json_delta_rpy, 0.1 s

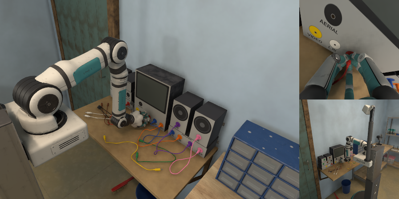R 652 41 46, 91 0 -42, -13 -95 -27, 7, tips 0 -10 146, 11 -3 146, 7 9 146, -7 11 147, -12 -4 147. Base. Camera -96 -623 853, 63 55 -55, 69 -72 7

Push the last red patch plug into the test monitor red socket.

{"arm": {"grip": 0.16}}
